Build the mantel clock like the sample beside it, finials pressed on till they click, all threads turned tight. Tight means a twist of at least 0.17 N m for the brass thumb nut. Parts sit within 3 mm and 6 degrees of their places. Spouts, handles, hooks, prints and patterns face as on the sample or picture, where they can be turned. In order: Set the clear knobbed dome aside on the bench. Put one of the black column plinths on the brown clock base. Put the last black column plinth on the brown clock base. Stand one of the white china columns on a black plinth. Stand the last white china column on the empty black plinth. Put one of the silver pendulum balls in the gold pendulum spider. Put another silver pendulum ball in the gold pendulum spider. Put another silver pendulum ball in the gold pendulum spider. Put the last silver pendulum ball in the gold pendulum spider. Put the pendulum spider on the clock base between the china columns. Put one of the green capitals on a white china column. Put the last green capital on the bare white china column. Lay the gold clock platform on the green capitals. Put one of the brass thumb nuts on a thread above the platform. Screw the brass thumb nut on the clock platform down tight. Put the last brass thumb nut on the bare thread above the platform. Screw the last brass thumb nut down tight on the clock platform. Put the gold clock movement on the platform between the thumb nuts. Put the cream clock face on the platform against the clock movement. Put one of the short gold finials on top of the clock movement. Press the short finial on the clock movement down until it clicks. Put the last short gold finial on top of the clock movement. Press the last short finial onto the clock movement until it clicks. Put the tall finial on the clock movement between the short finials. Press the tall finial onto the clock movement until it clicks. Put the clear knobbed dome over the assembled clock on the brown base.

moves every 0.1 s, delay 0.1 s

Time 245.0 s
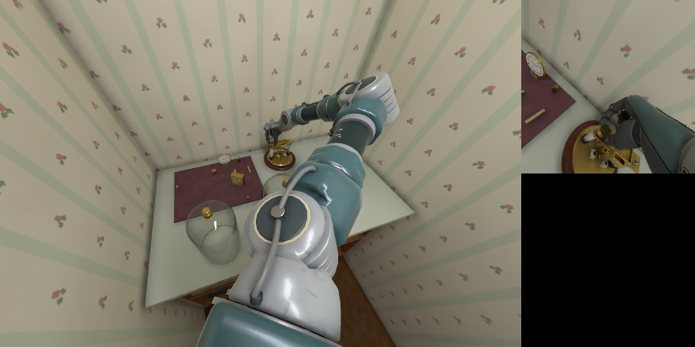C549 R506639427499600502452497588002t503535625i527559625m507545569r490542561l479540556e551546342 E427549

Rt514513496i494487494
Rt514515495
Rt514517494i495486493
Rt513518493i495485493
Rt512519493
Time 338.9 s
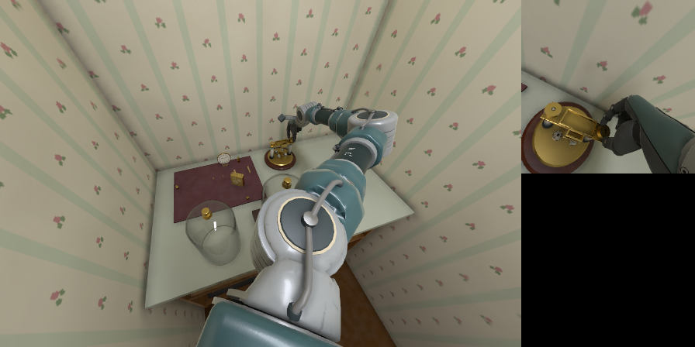C549 R531638436502600498484502599007t507530625i523559625m507544569r490542562l478541556e557562336 E427549

Ri498483493
hold
Rt501499499i498502499
R498498498t499496499i500505500
Rt497496499i501505500
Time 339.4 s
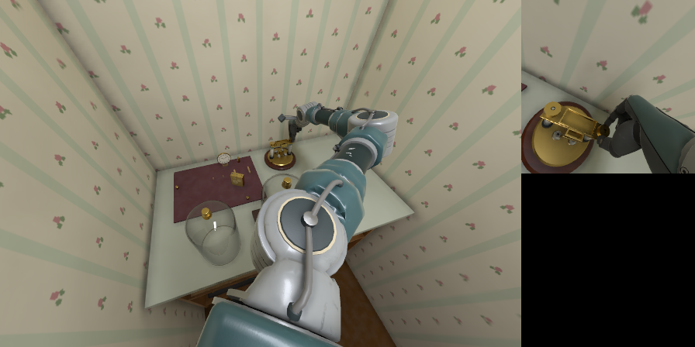C549 R532638436502600498485502599010t517528625i515562625m507544569r490542562l478541556e557562336 E427549

Rt493498500i506502500
Rt488502500i511498500
Rt486506500i513494500
Rt490508500i509493500
Rt499510500i502491499
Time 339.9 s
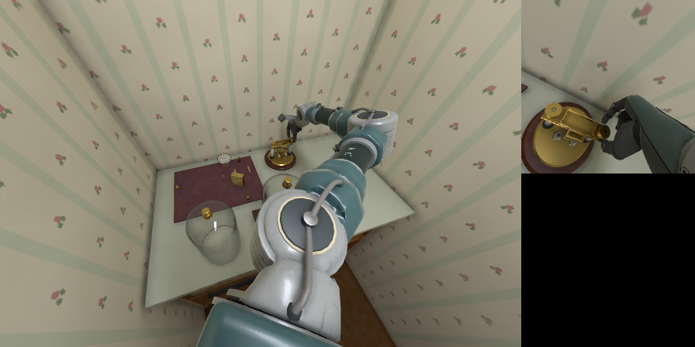C549 R531638436502600498485502599012t504527624i526564625m507544569r490542562l478541556e557562336 E427549

Rt508514499i494486496
Rt513517497i491483494
Rt515511498i493488495
Rt515511498
Rt515512497
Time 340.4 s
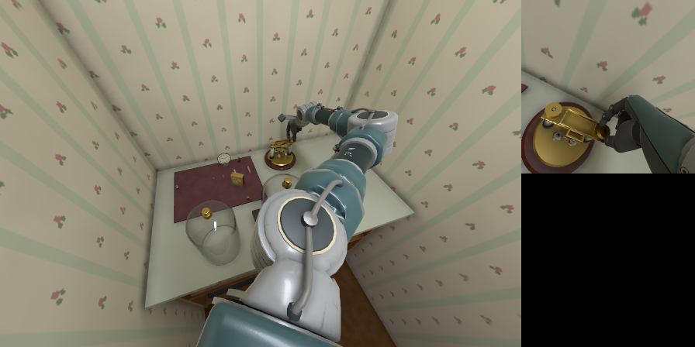C549 R531638436502600498485502599002t503534625i526557625m507544569r490542562l478541556e557562336 E427549

Rt514514496i495487494
Rt514515495
Rt513517494i495485493
Rt512518494
Ri497484493
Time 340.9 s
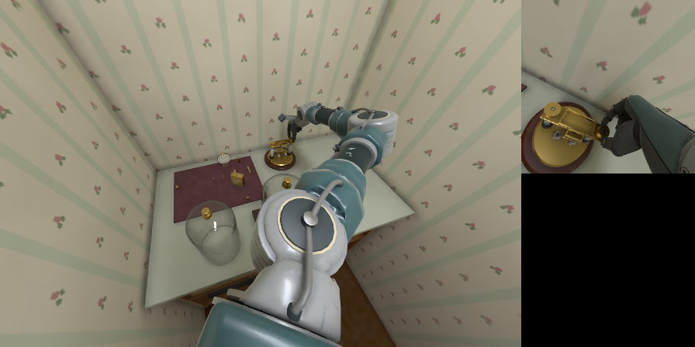C549 R532638436502600499485502599007t510530625i522560625m507544569r490542562l478541556e557562336 E427549

hold
Rt503500499i496502500
Rt501497499i498505500
Rt501496499i499505500
Rt497497500i503503500
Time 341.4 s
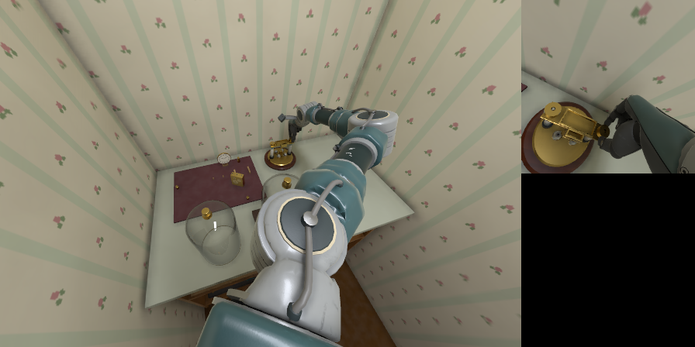C549 R531638436502600499484502599012t515527625i516563625m507544569r490542562l478541556e557562336 E427549

Rt491500500i509500500
Rt486505500i513496500
Rt487507500i512493500
Rt495509500i505492499
Rt505513499i497488497
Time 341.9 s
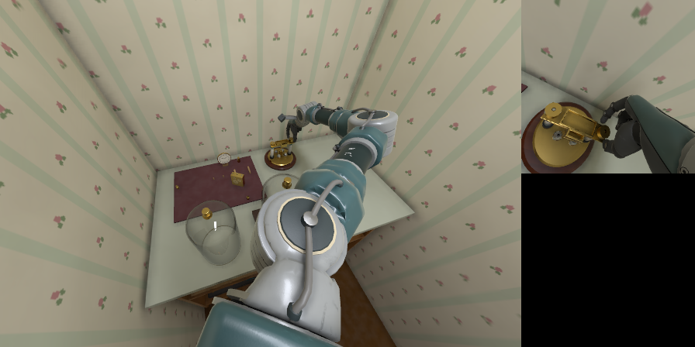C549 R531638436502600498485502599010t502528624i529562625m507544569r490542562l478541556e557562336 E427549

Rt513517498i492484495
Rt516512498
Ri494488495
Ri493488494
Rt514513497i493487494
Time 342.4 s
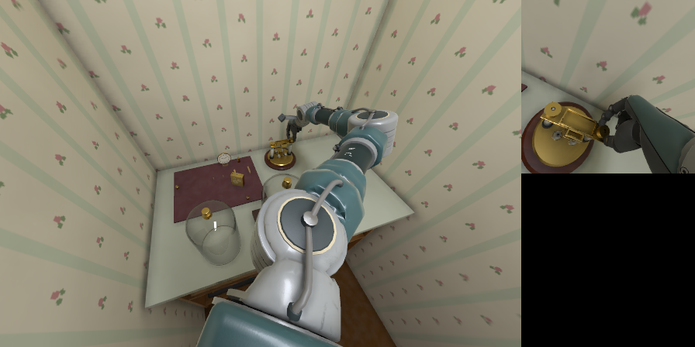C549 R532638436502600499485502599002t505533625i528556625m507544569r490542562l478541556e557562336 E427549

Rt514514495
Rt514516494i495486493
Rt514517494
Rt513519494i496484493
Ri498484494
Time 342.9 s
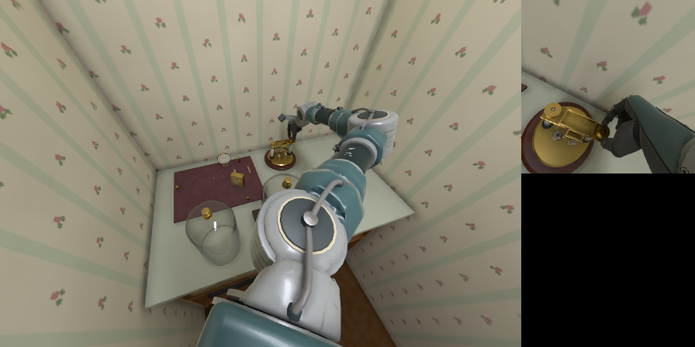C549 R531638436502600498484502599008t510529625i520560625m507544569r490542562l478541556e557562336 E427549

Rt503500499i497501500
Rt502498499i499503500
Rt501496499i500505500
Rt499498500i502503500
Rt493500500i507501500
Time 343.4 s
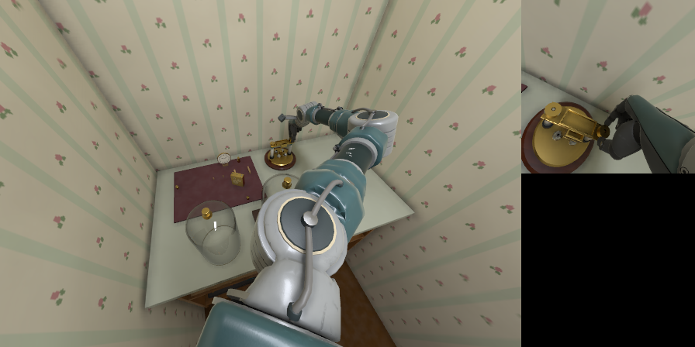C549 R531638436502600498485502599014t516526624i516564625m507544569r490542562l478541556e557562336 E427549

Rt487503500i511497500
Rt486507500i513494500
Rt491508500i508493500
Rt501511499i500490498
Rt510515498i493485495
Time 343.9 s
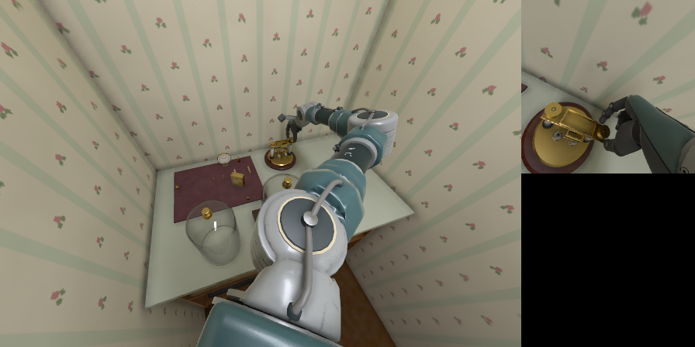C549 R531638436502600498485502599008t501530625i530561625m507544569r490542562l478541556e557562336 E427549

Rt513517497i491483494
Rt515511498i493487495
hold
Rt515512497
Rt515514496i495487494
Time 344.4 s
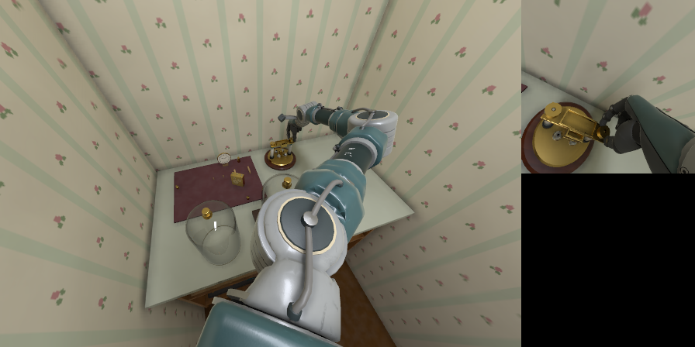C549 R532638436502600499485502599003t504532625i526557625m507544569r490542562l478541556e557562336 E427549

Rt515516495i494486493
hold
Rt514518494
Ri497483493
hold
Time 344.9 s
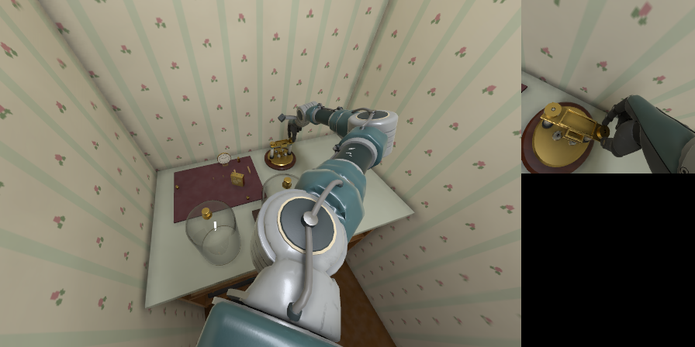C549 R532638436502600499484502599009t510529625i520560625m507544569r490542562l478541556e557562336 E427549

Rt504500500i496502500
Rt502497499i500505500
Rt500496499i501505500
Rt496498499i505502499
Rt490502500i510499500
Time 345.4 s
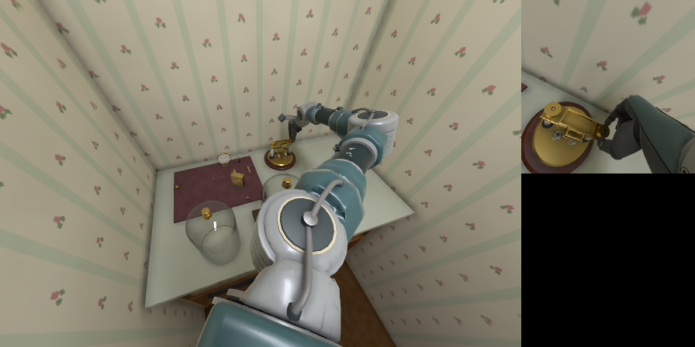C549 R532638436502600498485502599015t515525624i516565625m507544569r490542562l478541556e557562336 E427549

Rt486506500i513495500
Rt488507500i511493500
Rt497509500i504491499
Rt507513499i496487497
Rt513517497i491483494
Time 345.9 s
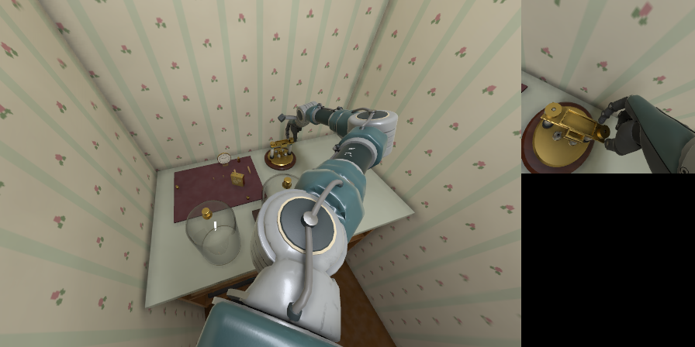C549 R531638436502600498485502599005t500531624i531559625m507544569r490542562l478541556e557562336 E427549

Rt516512499i492486495
Rt515511498
Ri494487494
Rt514514496i493486494
Rt513515495i493486493
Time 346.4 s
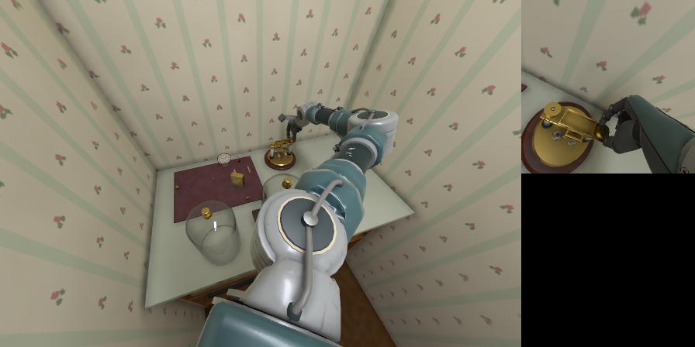C549 R532638436502600499485502599004t506532625i527557625m507544569r490542562l478541556e557562336 E427549

Rt513517494
Rt512518494i495485493
Rt511519493
hold
Rt501500499i498501500
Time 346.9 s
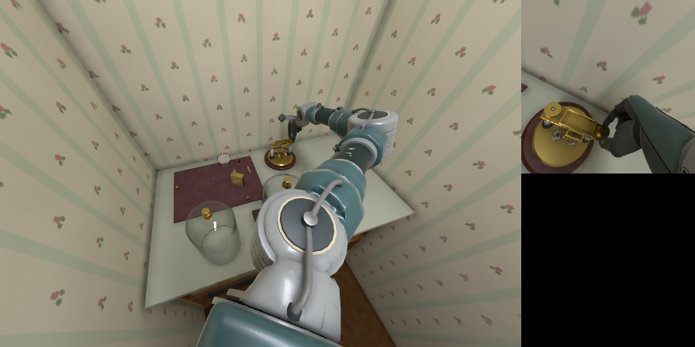C549 R532638436502600498484502599009t514529625i517561625m507544569r490542562l478541556e557562336 E427549

Rt499497500i499504500
Rt499496500i500505500
Rt497497500i503503500
Rt492500500i508501500
Rt487504500i513496500
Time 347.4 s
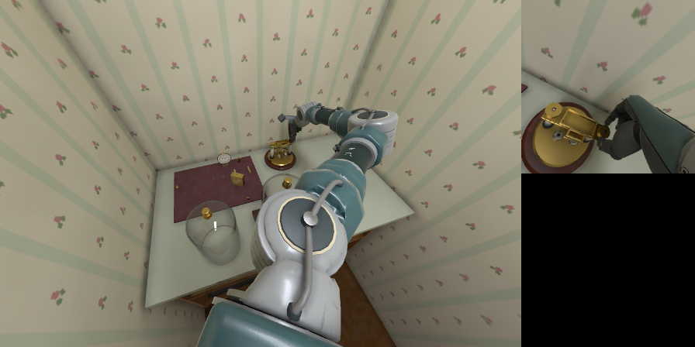C549 R531638436502600499484502599015t515525625i516566625m507544569r490542562l478541556e557562336 E427549

Rt486507500i512494500
Rt493508499i507492499
Rt503512499i498489498
Rt511516498i492484495
Rt513517497i491483494
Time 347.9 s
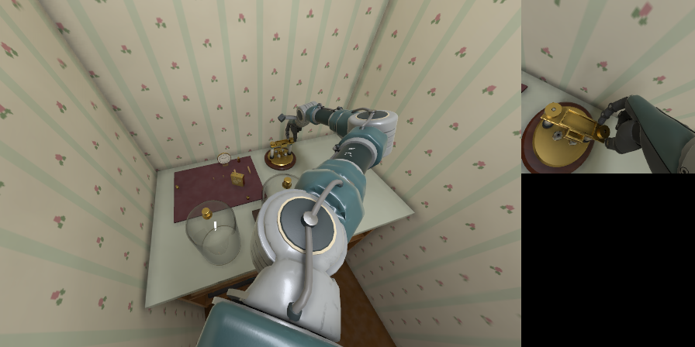C549 R531638436502600498485502599003t501533624i530558625m507544569r490542562l478541556e557562336 E427549

Rt515511498i494488495
hold
Rt515512497i494488494
Rt515514496
Rt515515495i494486493
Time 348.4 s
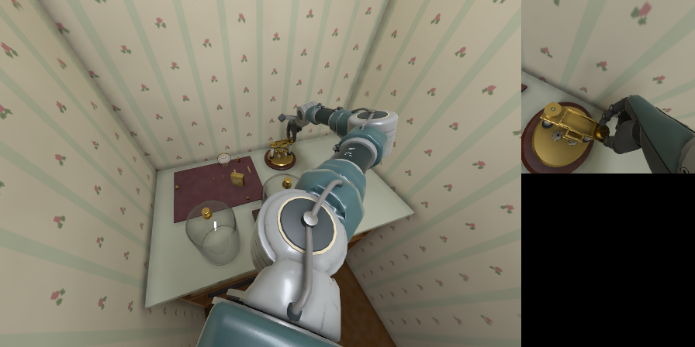C549 R532638436502600498485502599003t505532625i526557625m507544569r490542562l478541556e557562336 E427549

Rt514517494i495485493
hold
Rt511519493i497484493
hold
Rt503499499i498503500
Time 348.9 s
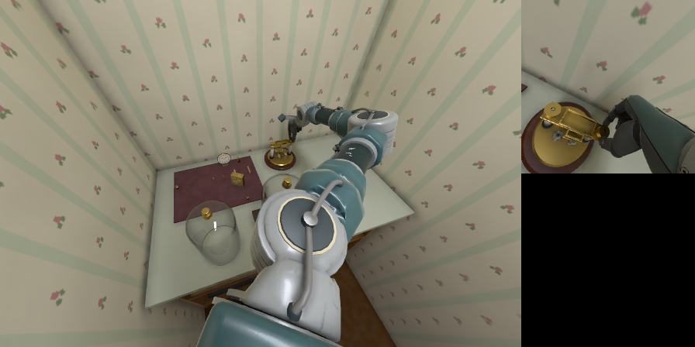C549 R532638436502600499484502599009t513529625i518561625m507544569r490542562l478541556e557562336 E427549

Rt501496499i500505500
Rt499496500i501505500
Rt494498500i506502500
Rt488502500i510498500
Rt486507500i513494500
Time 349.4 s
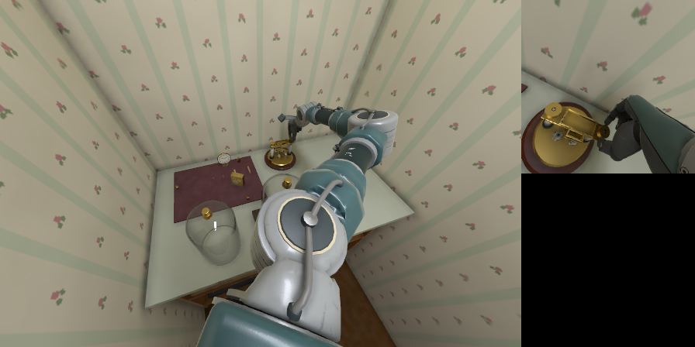C549 R531638436502600498485502599016t514524624i518566625m507544569r490542562l478541556e557562336 E427549

Rt490508500i509493500
Rt499510500i502491499
Rt508514498i494486496
Rt513517497i491483494
Rt515512498i493487495
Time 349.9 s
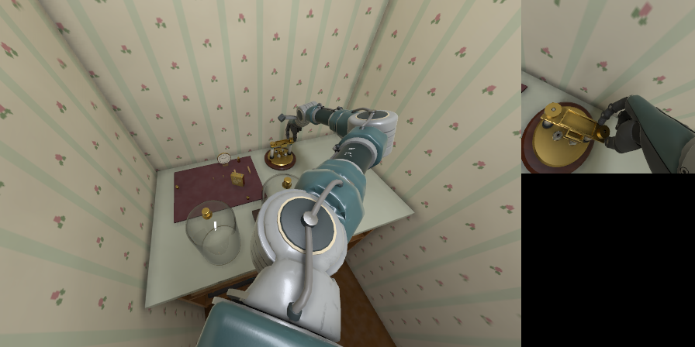C549 R532638436502600498485502599002t502533624i529556624m507544569r490542562l478541556e557562336 E427549

Ri494488495
Rt515512497
Rt515514496i495487494
Rt515515495i495486493
Rt514516495i494485493
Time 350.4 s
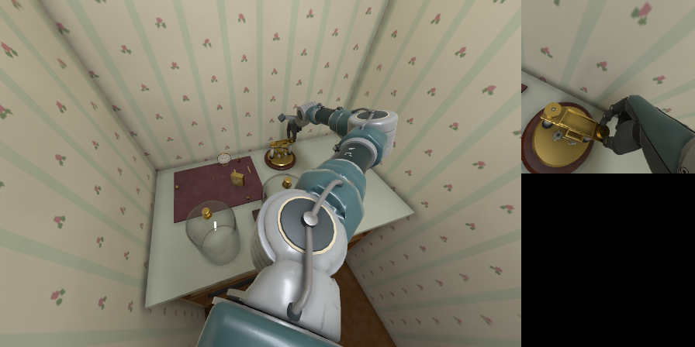C549 R532638436502600498485502599005t505531625i525558625m507544569r490542562l478541556e557562336 E427549

Rt514517494
Rt513519494i496484493
hold
Rt504501499i498502500
Rt501498499i499504500
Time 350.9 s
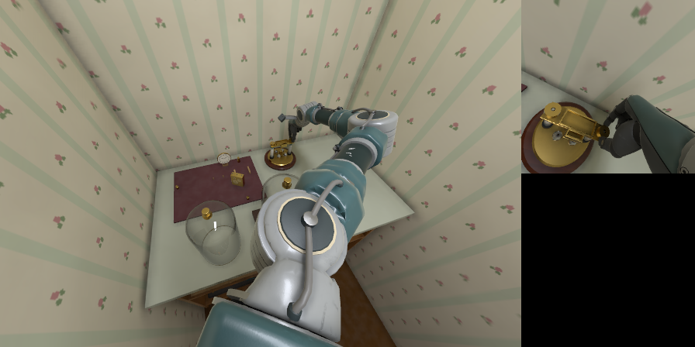C549 R532638436502600499485502599010t514528625i516561625m507544569r490542562l478541556e557562336 E427549

Rt500497499i500504500
Rt497498500i504503500
Rt491501500i509500500
Rt487505500i513496500
Rt487507500i512493500
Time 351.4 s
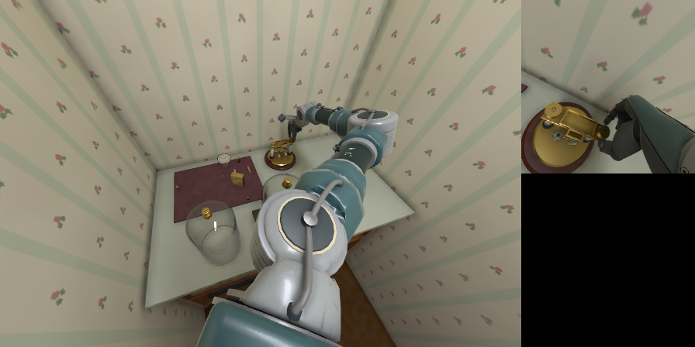C549 R531638436502600498485502599015t512525624i520566625m507544569r490542562l478541556e557562336 E427549

Rt495509500i505492499
Rt505512499i497488497
Rt512516497i491484494
Rt516512498i492486495
hold
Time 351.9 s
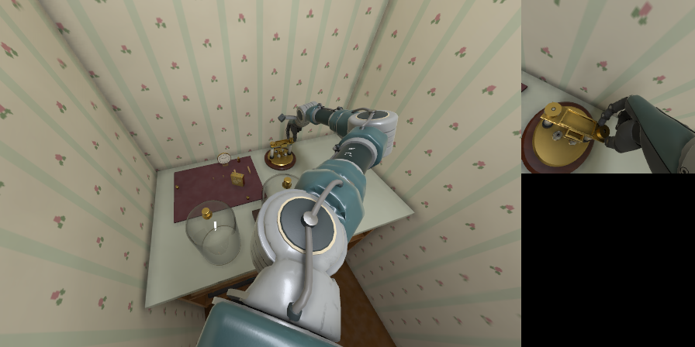C549 R532638436502600498485502599002t502534624i528557624m507544569r490542562l478541556e557562336 E427549

Rt515512498
Rt514514497i494486494
Rt514515495i494486493
Rt515516495i494485493
Rt515518494
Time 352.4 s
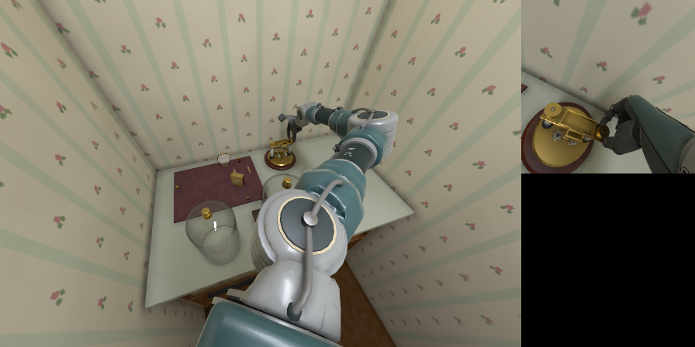C549 R531638436502600499485502599006t506530625i524559625m507544569r490542562l478541556e557562336 E427549

Ri497483493
Rt509520493i498483493
Rt502500499i496501500
Rt500498499i498503500
Rt499496499i500505500
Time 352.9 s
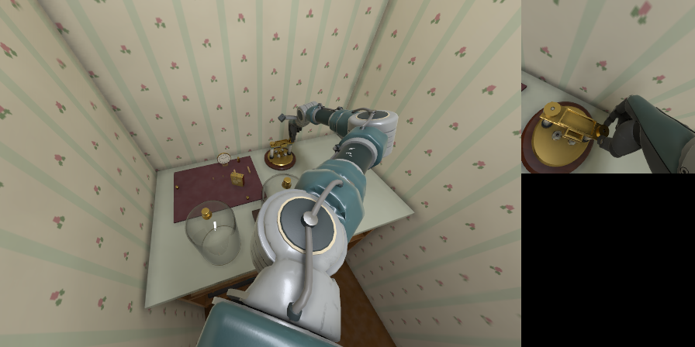C549 R532638436502600498485502599010t516528625i516562625m507544569r490542562l478541556e557562336 E427549

Rt498497500i502503500
Rt493499500i507501500
Rt488503500i512497500
Rt486507500i513494500
Rt491508500i508493500
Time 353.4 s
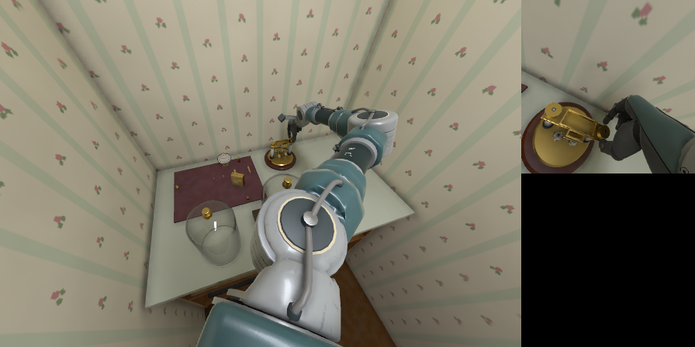C549 R531638436502600498485502599015t509525624i523565625m507544569r490542562l478541556e557562336 E427549

Rt501511499i500490498
Rt510515498i493485495
Rt514517497i491483493
Rt515511499i493488496
Rt515511498i494488495
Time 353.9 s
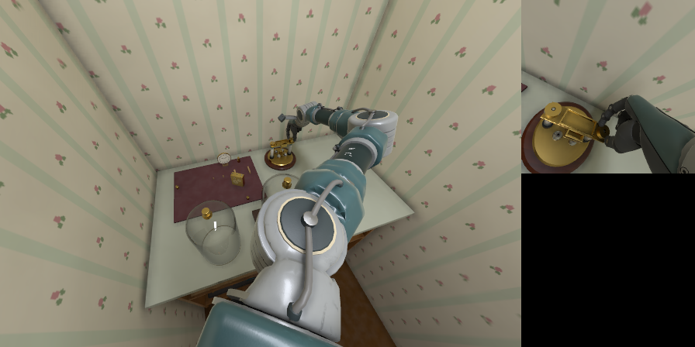C549 R532638436502600498485502599001t503535624i528556624m507544569r490542562l478541556e557562336 E427549

Rt515512497i494488494
Rt514514496
Rt514515495i494486493
Rt513517494
Ri496484493
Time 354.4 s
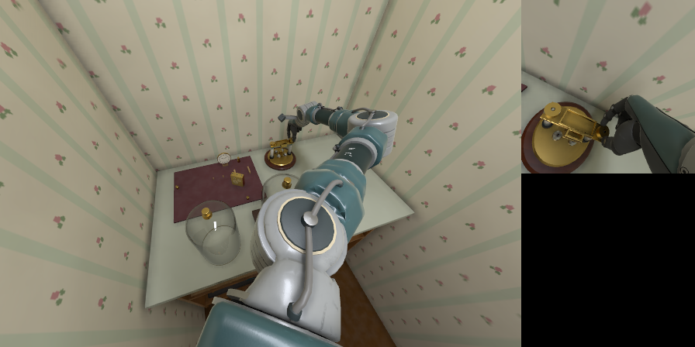C549 R532638436502600498485502599006t508530625i523559625m507544569r490542562l478541556e557562336 E427549

Rt511519493
hold
Rt503499499i497502500
Rt501496500i497505500
Ri498505500
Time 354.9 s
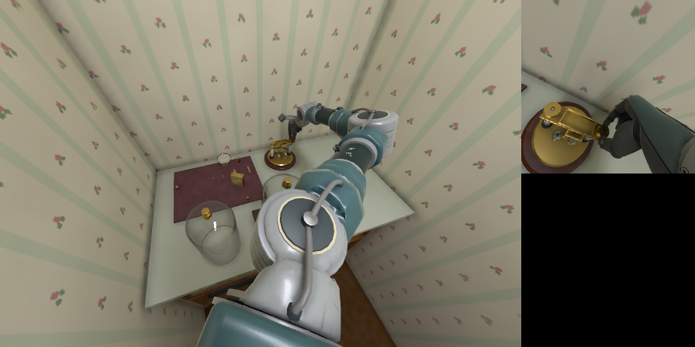C549 R532638436502600499485502599010t515528625i517561625m507544569r490542562l478541556e557562336 E427549

Rt496498500i504503500
Rt490501500i510499500
Rt486505500i513495500
Rt488507500i511494500
Rt497510500i504492499
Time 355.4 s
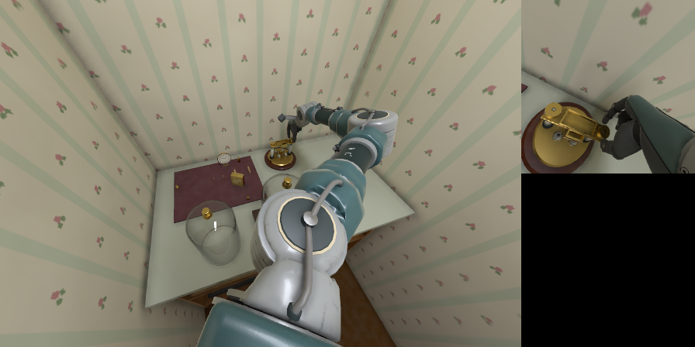C549 R531638436502600498485502599013t506526625i525564625m507544569r490542562l478541556e557562336 E427549

Rt507514499i496487497
Rt513517497i491483494
Rt516511498i493487495
Ri494488495
Rt515511498
